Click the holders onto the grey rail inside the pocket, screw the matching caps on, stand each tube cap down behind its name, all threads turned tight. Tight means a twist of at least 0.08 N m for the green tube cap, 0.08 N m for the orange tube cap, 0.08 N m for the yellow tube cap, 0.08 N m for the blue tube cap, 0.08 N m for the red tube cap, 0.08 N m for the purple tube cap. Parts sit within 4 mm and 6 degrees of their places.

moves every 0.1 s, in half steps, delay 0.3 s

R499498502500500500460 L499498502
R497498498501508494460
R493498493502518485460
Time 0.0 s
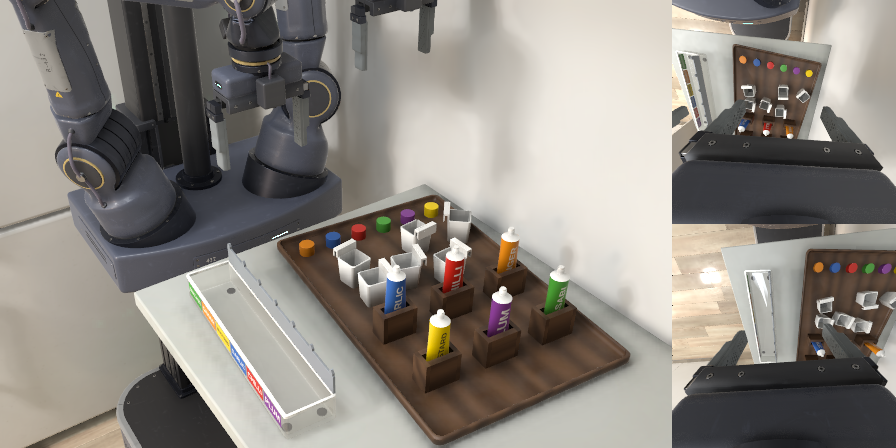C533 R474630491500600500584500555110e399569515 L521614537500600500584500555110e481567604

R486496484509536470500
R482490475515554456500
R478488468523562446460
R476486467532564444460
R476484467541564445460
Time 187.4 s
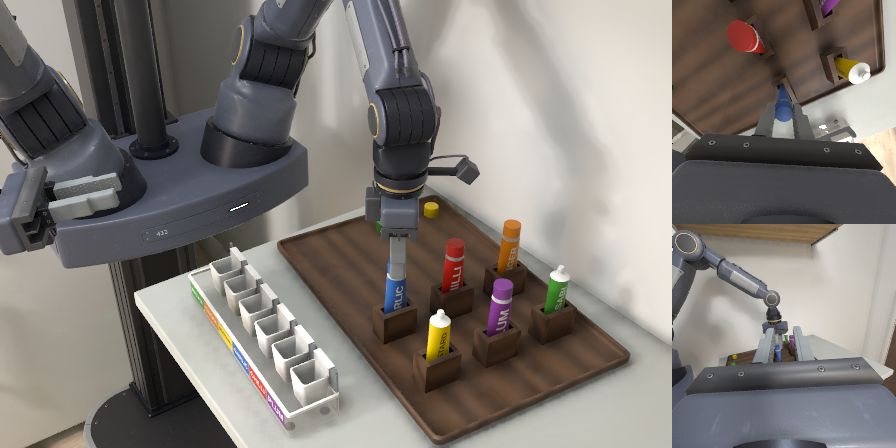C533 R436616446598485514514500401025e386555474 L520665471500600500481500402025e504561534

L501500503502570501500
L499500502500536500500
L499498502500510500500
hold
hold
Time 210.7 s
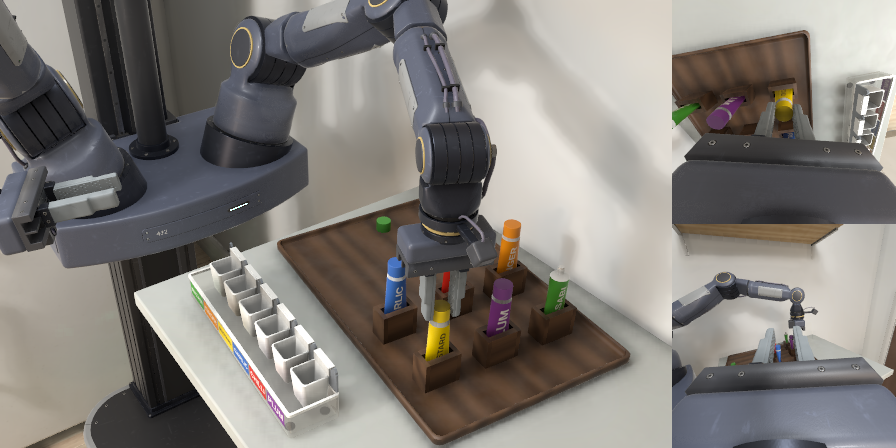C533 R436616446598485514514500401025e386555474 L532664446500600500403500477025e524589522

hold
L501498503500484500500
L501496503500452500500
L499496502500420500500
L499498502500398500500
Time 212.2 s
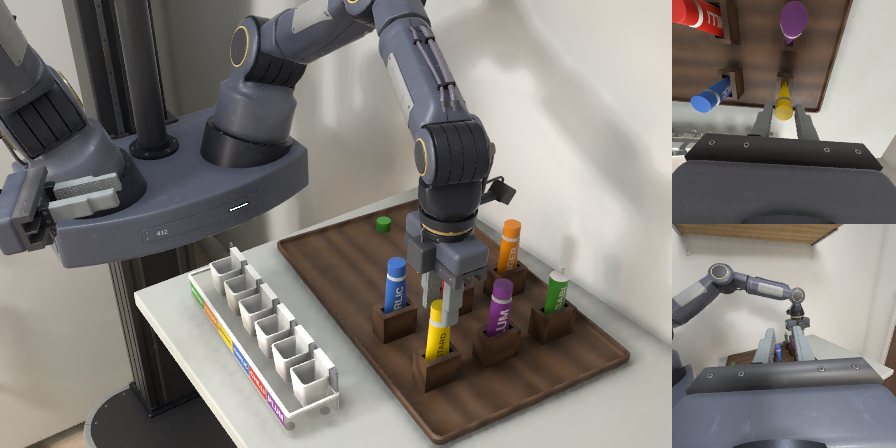C533 R436616446598485514514500401025e386555474 L532665446500600500556500417032e516583520

L501498503500384500500
L499498502500382500500
L499498502500384500500
L499498502500382500500
L501500503500382500500
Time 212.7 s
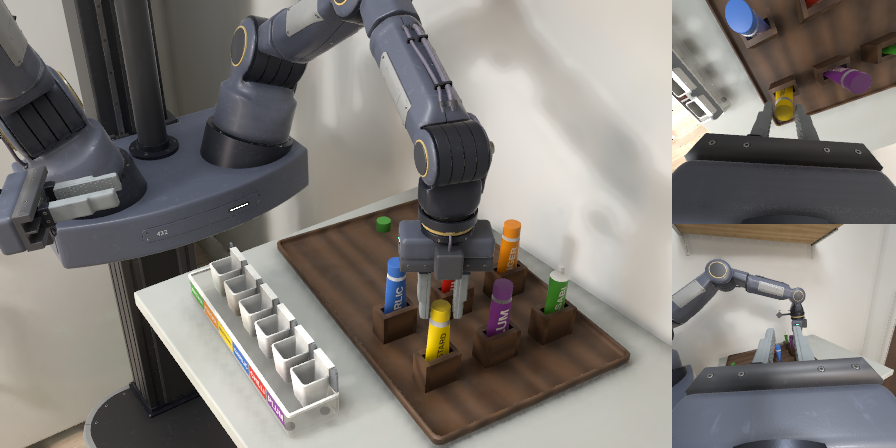C533 R436616446598485514514500401025e386555474 L532664446500600500600500509032e512581518

L501500503500384500500
L499498502500384500500
L500498504500384500500
L500498504500382500500
L501500503500380500500
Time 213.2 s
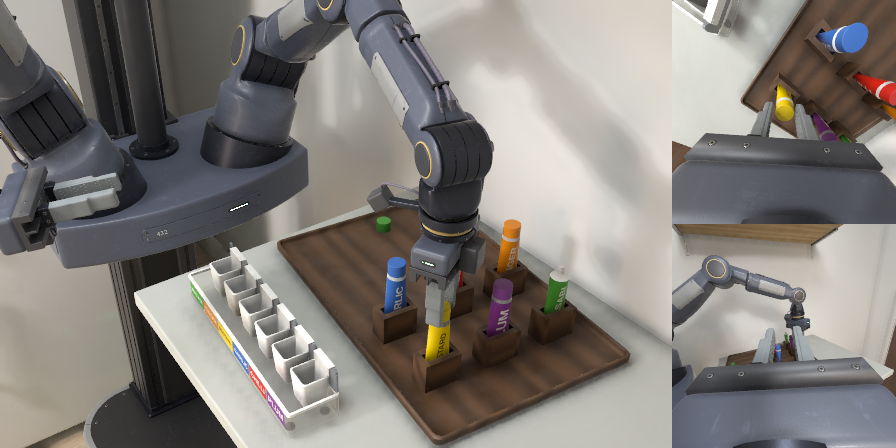C533 R436616446598485514514500401025e386556474 L532664446500600500539500592032e506580516

L499498502500382500500
L499498502500384500500
L499498502501384498500
L501500503501384498500
L501500503498382499500
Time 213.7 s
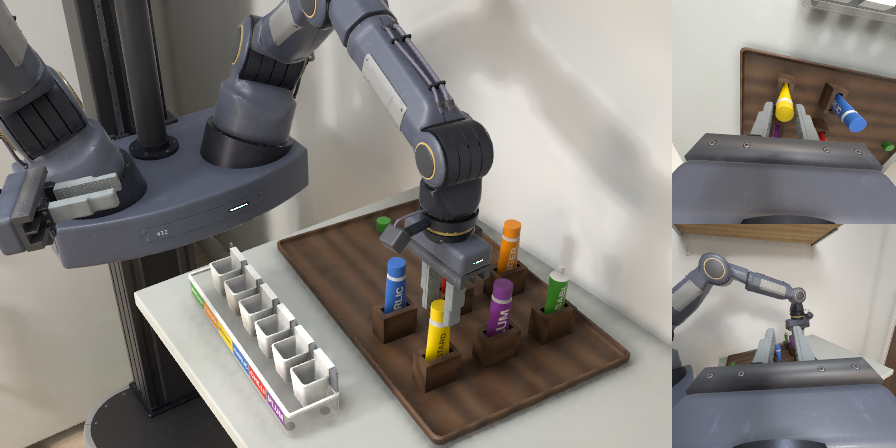C533 R436616446598485514514500401025e386556474 L532664446499600500437500578032e500579513

L500498504498382499500
L500498504500398500500
L501498503500428500500
L501500503500452500500e475514483
L500500504500460500500e445528467
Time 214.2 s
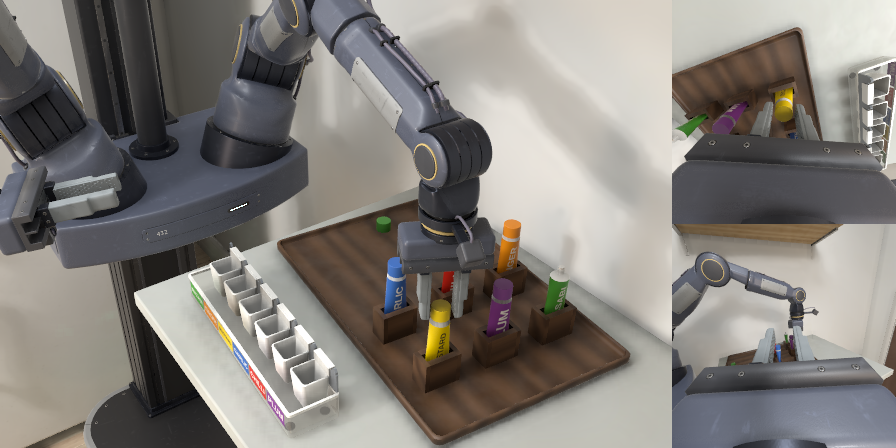C533 R436616446598485514514500401025e386556474 L532664446500600500402500482032e494579510

L499500502500466500500e428548456
L500496500500480500500e449542469
hold
hold
hold
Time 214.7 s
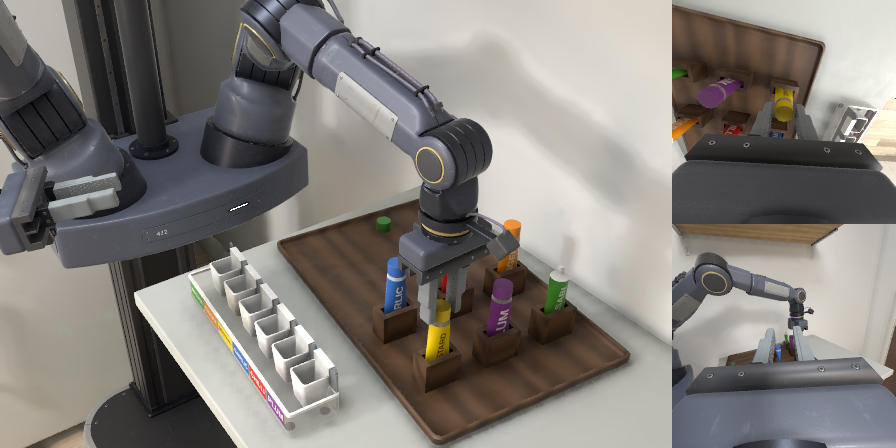C533 R436616446598485514514500401025e386556474 L531665446500600500418500443032e480587502

hold
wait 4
L500500504500498500490
hold
L501498503
hold
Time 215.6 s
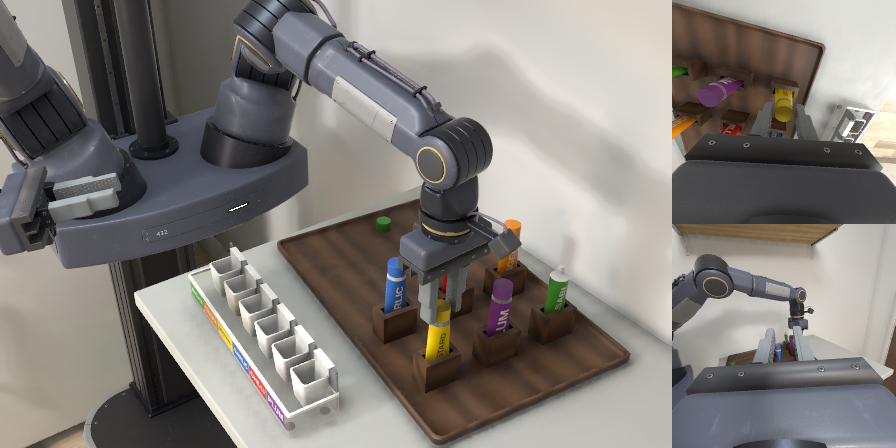C533 R436616446598485514514500401025e386556474 L532664446500600500418500443032e480587502

hold
hold
L501498503498520499500
L501498503498552499500
L501498503500582500500
L501498503500604500500
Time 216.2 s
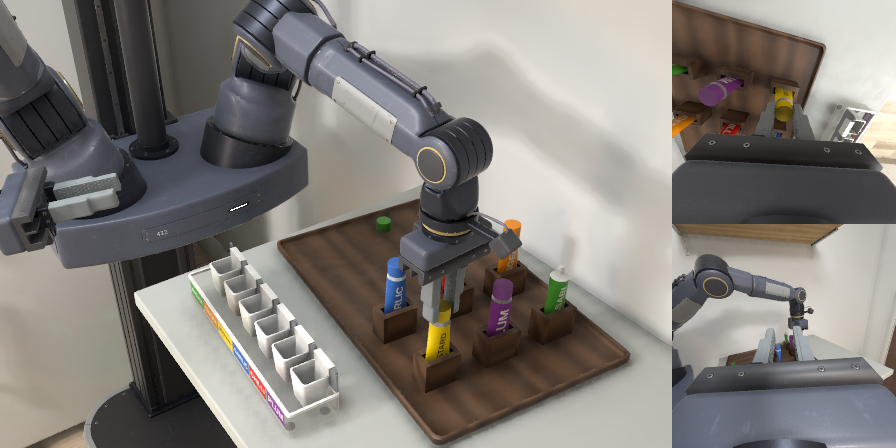C533 R436616446598485514514500401025e386556474 L532664446500600500418500442025e480587502

L501498503500614500500
L498498503500616500500
L498498503500618500500
L501500503500618500500e519494507
L501500503499618502500
